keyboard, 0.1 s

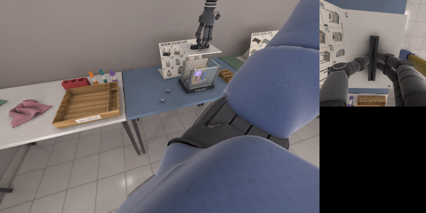R 276 265 795, 0 100 -2, 27 -2 -96, 16, tips 0 -20 175, 15 19 177, -15 19 177. Base. Head -47 48. Camera 593, 0 75 66, 100 0 0

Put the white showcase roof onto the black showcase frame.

> d14 f14 s4 x15
